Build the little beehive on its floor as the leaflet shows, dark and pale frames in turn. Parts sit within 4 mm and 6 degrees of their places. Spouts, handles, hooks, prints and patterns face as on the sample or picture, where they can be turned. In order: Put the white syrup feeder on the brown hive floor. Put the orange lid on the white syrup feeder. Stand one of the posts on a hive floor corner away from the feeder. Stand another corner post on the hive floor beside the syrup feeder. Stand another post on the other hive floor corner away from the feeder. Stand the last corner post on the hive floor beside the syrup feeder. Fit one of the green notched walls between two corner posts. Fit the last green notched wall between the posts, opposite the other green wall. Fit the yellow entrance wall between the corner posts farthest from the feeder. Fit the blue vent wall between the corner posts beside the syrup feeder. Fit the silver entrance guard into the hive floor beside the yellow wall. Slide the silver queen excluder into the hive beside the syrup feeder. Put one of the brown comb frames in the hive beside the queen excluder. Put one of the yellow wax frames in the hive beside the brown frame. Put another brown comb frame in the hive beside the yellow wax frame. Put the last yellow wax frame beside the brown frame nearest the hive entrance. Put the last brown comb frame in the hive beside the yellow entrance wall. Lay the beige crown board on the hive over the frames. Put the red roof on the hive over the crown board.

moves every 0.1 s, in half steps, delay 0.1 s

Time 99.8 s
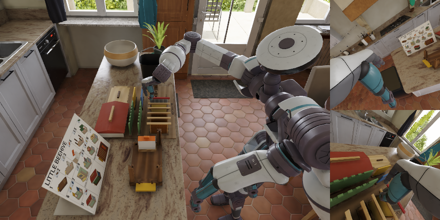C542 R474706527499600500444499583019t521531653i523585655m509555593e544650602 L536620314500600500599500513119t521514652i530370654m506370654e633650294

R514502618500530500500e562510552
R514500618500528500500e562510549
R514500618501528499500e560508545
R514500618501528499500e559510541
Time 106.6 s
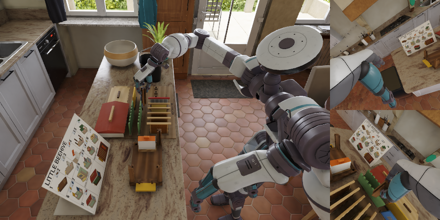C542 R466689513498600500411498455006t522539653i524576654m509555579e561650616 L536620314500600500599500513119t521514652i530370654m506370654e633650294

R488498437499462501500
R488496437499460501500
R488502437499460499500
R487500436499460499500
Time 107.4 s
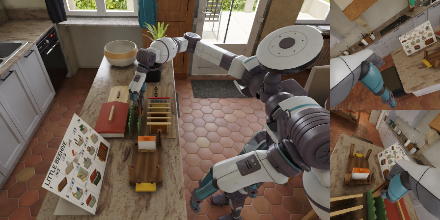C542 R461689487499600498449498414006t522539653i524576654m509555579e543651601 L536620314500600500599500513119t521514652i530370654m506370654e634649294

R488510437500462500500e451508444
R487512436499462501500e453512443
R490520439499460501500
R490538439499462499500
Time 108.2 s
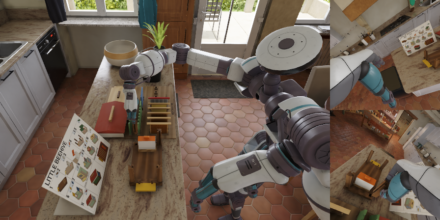C542 R457701462500600497499497400006t522539653i524576654m509555579e524659577 L536620314500600500599500513119t521514652i530370654m506370654e633650294

R498574480e494530484
R499562493e497530494
R500536497e500518500
R500520500e501508501
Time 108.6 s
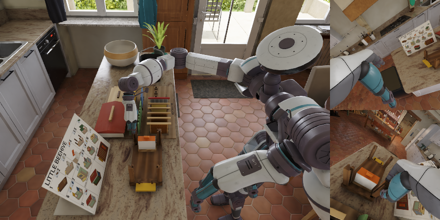C542 R456714458500600497502497400006t522539653i524576654m509555579e522665572 L536620314500600500599500513119t521514652i530370654m506370654e633649294

hold
hold
hold
hold
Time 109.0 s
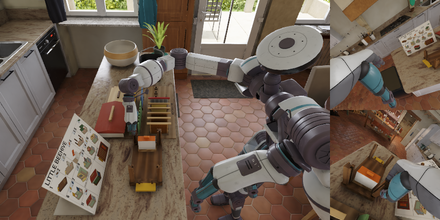C542 R456716458500600497501497400006t522539653i524576654m509555579e522666572 L536620314500600500599500513119t521514652i530370654m506370654e633649294

hold
R499498501
hold
hold
hold
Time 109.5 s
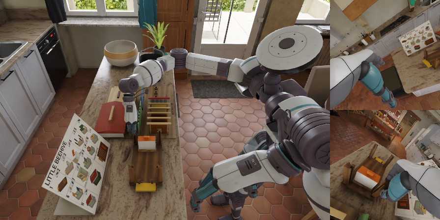C542 R456716458500600497501497400006t522539653i524576654m509555579e522666572 L536620314500600500599500513119t521514652i530370654m506370654e633649294

R500502497501502499500
R500506494506504497500
R500510497
R500510497
R500510500
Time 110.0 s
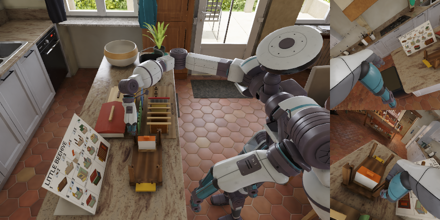C542 R456717457501600500500500400006t522539653i524576654m509555579e521665571 L536620314500600500599500513119t521514652i530370654m506370654e633649294

R500508500
R500508503
R501510501
hold
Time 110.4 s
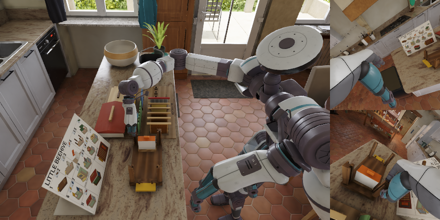C542 R456719457501600500500500400006t522539653i524576654m509555579e522666571 L536620314500600500599500513119t521514652i530370654m506370654e633649294

hold
hold
R499512501t504525491i505474490
R500518500t505535486i507465484
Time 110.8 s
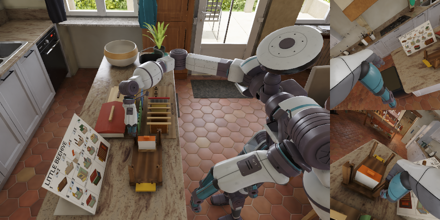C542 R456719457501600500500500400006t522539653i524576654m509555579e522666571 L536620314500600500599500513119t521514652i530370654m506370654e633649294

R501522501t505536485i506464483
R501524501i506464483
R501528501m500501500
R501532501
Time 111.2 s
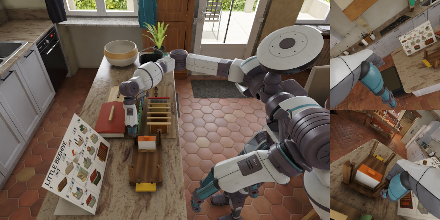C542 R457721457501600499500499400005t521541652i524576654m509555579e522667571 L536620314500600500599500513119t521514652i530370654m506370654e633649294

R500534503
R500534503
R500536503
R501540501
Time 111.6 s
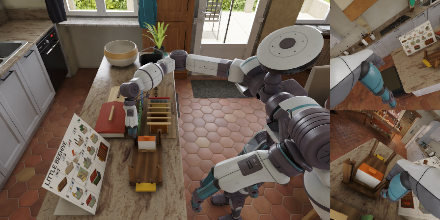C542 R457723457500600499499499400005t521541652i524576654m509556579e522669571 L536620314500600500599500513119t521514652i530370654m506370654e633649294

R501536501e500508500
Re500504500
R501522501
R500516500
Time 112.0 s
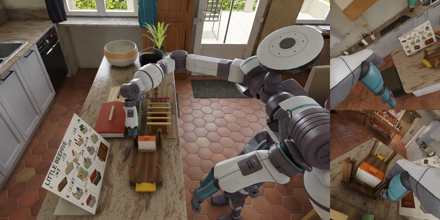C542 R457724457500600499499499400005t521540652i524575654m509556579e522669572 L536620314500600500599500513119t521514652i530370654m506370654e633649294

R500510500
R500504500
hold
R500504500
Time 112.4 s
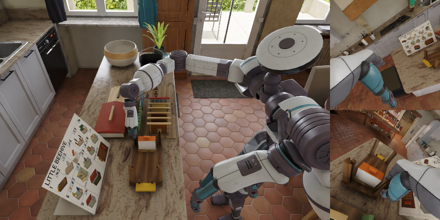C542 R457724457501600499500499400005t521540652i524575654m509556579e522669572 L536620314500600500599500513119t521514652i530370654m506370654e633650294

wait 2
R500502500t504527490i505472489
Rt501510497i501490497
Rt500499500i500501500
hold
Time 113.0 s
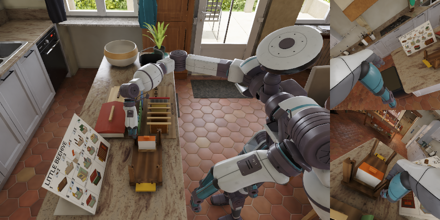C542 R457724457501600499500499400007t520539652i524576654m509556579e522669571 L536620314500600500599500513119t521514652i530370654m506370654e633649294

R499500501
Rt501500500i500500499
Rt501498500i500502500
R500498500t501492500i499506500m500499504
R500494500t501491500i499509500m500498508
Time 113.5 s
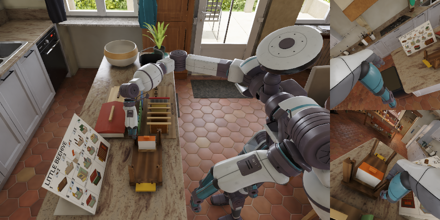C542 R456724458501600500500500400011t521537653i523580654m509556579e522669571 L536620314500600500599500513119t521514652i530370654m506370654e633649294

R500488500t500494500i499507500m500498509
R500482500i500502500m499500508
R500476500m499500506
R500472500m500500503e499482501
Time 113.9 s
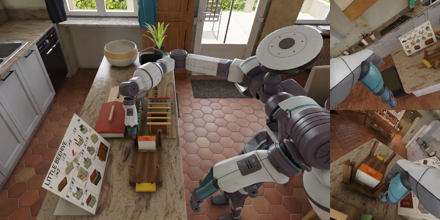C542 R456721458501600500500500400021t521529653i523587654m509554590e522668571 L536620314500600500599500513119t521514652i530370654m506370654e633649294

R500466500m500500502e499478501
R500454500e499476499
R500442500e499474499
R501450499e499478499
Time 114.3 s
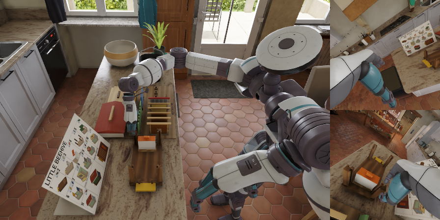C542 R456712458501600500500500400021t521529653i523587654m508554592e522664572 L536619314500600500599500513119t521514652i530370654m506370654e633650294

R503470500e499488499
R500486500e500494500
Re500496500
hold
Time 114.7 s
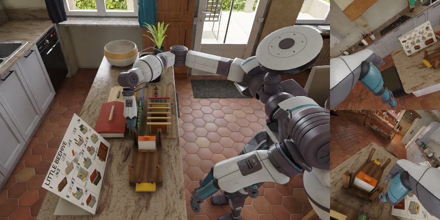C542 R457706458501600500500500400021t521529653i523587654m508554592e521660571 L536620314500600500599500513119t521514652i530370654m506370654e633650294

hold
Rt500501501
Rt500496502i500506502m500500506
Rt500483503i500516503m499503524
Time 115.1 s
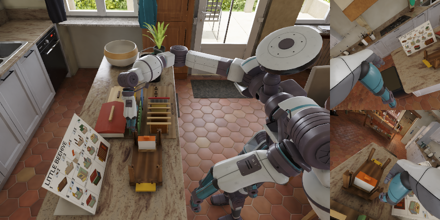C542 R457706458501600500500500400022t521528654i523588655m508554594e521660571 L536620314500600500599500513119t521514652i530370654m506370654e633650294

Rt500469501i501533500m498528550
Rt500465498i506533498m496567553
Rt500474496i507523497m498563534
Ri505511498m500544510
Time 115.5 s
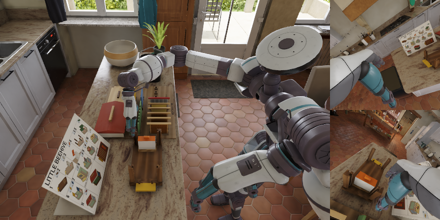C542 R457706458501600500500500400096t521495654i526623655m505599652e521660571 L536620314500600500599500513119t521514652i530370654m506370654e633650294

Rm501520500
hold
Rt500504501i500499500m500501499
R498502507t500508501i500496500m500494499
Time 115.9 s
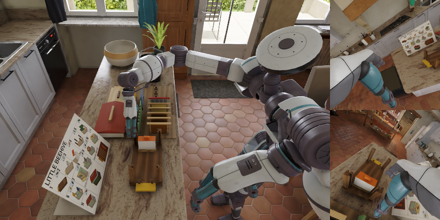C542 R457706458501600500500500400119t521487652i529628654m506630655e521660571 L536620314500600500599500513119t521514652i530370654m506370654e633650294

R496502517500504500500t500511501i500494500m500491500
R493502528500514500500t500511500i501494499m500490500
R492504535500526500500t500510500i501495498m500489500
R493504539500534500500t500510500i500494499m500489500
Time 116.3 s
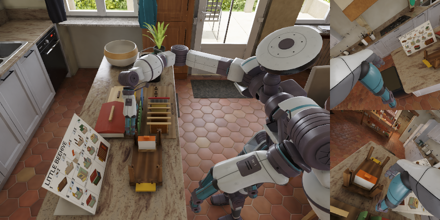C542 R455707461501600500493500400097t521500653i530617655m506618654e523660574 L536620314500600500599500513119t521514652i530370654m506370654e633650294

R491504538499538501500t500510500i500492500m500489500e528484545
R491502538499538501500t500511500i500490500m500489500
R492504535500538500500t500511500i500489500m500489500
R492506535500538500500t500510500i500490500m500489500
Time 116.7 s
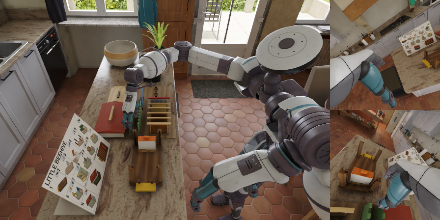C542 R454707469501600499467499406072t521513653i530607655m506604654e528658583 L536620314500600500599500513119t521514652i530370654m506370654e633650294

R492504535501538501500t500509500i500490500m500489500
R491504538501538501500t500508500i500489500m500489500
R491504538500538500500t500508500i500489500m500489500e522482526
R492504535500538500500t500509500i500489500m500490500
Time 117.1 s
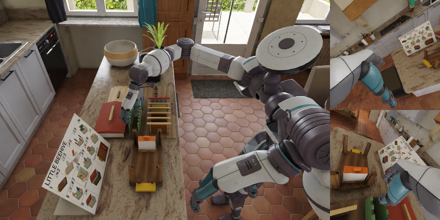C542 R452709477500600499443500418047t521524653i530594655m506590654e533656589 L536620314500600500599500513119t521514652i530370654m506370654e633650294

R492504535501538501500t500509500i500489500m500490500
R492508535501538501500t500510500i500489500m500495500
R492504535500538500500t500503500i500495500m500496500
R490504536500538500500t500504500i500496500
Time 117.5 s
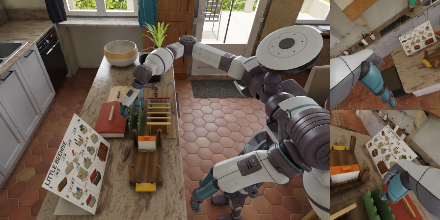C542 R450709484500600499423500436024t521535653i530580655m506580654e536653594 L536620314500600500599500513119t521514652i530370654m506370654e633650294

R493506537501538501500t500503499i500497499e511490512
R493506537503540500500t500501500i500499500e508488509
R492506535503540500500e505492506
R490506534500538500500t501506498i500496499m500498499e504498504
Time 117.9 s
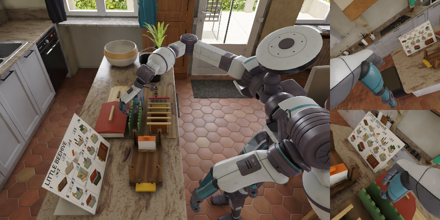C542 R448710491500600500408500460020t521537653i530577654m506578654e539652596 L536620314500600500599500513119t521514652i530370654m506370654e633650294

R492508535500538500500t500501500i501500500m499500500e504500504
R493510537501538499500i500501500e501500501
R493512537503538500500m500501501e499500499
R492516535503530500500e501502501
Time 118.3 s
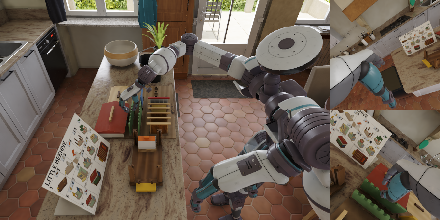C542 R446712499501600499401500486019t521538653i530577654m505578654e540652597 L536620314500600500599500513119t521514652i530370654m506370654e633650294

R492520532501518501500
R493522522500508500500
R498524513
R498514504
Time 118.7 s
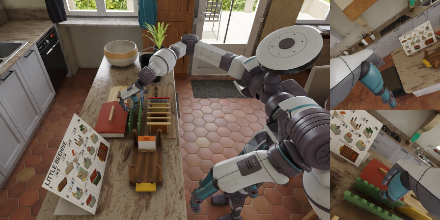C542 R445716504500600499400500498020t521538653i530578654m506578655e540653598 L536620314500600500599500513119t521514652i530370654m506370654e633650294

hold
hold
hold
hold
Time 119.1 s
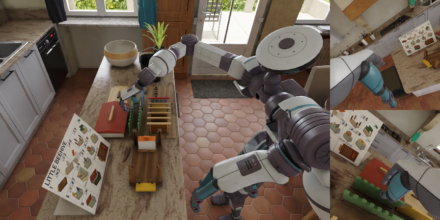C542 R445717505500600500400500498020t521538653i530578654m506578655e540654599 L536620314500600500599500513119t521514652i530370654m506370654e633650294

R500502500
hold
R500504500
hold
hold
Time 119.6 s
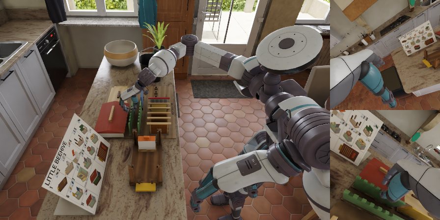C542 R445718505500600500400500498020t521538653i530578654m506578655e540654598 L536620314500600500599500513119t521514652i530370654m506370654e633650294

hold
R503510500
R503522500t500502500i500499500m500497499
R503538500t500505500i500496500m500494499
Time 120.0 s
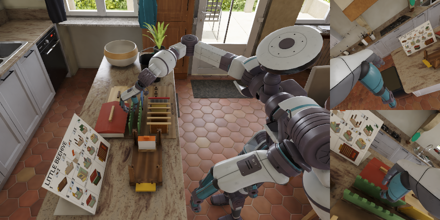C542 R445719505500600500400500498020t521538653i530578654m506578655e540654599 L536620314500600500599500513119t521514652i530370654m506370654e633650294

R500542500t500505500
R500540500t500505500i500496500m500495500e499510499
R500526500t500504500i500496500m500496500
R500512500t500504500i500496500m500496500
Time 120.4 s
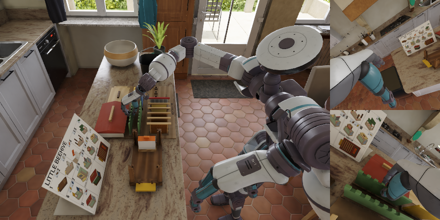C542 R445727505500600500400500498007t522544653i530573654m506571654e540657598 L536620314500600500599500513119t521514652i530370654m506370654e633649294

R500508500t500499500i500495500m500501500
Rt500499500i500495500m500501500
Rt500504499i500499500m500499500
Rt501511497i500497498m500496499
